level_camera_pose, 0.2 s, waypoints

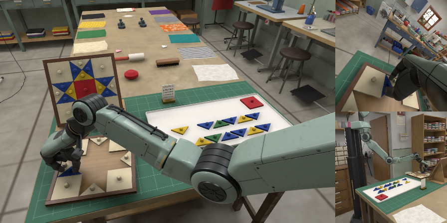R -319 550 394, 0 100 0, -100 0 5, 13, tips 20 34 149, 21 79 150, 8 53 89, -14 49 80. Base. Camera 583, 0 63 78, 100 0 0
R420638348500600500400500505013t500500500i500500500m500500500r500500500 B500500500

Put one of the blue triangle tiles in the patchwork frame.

R421634348500600500400500505012i500499500m500500501
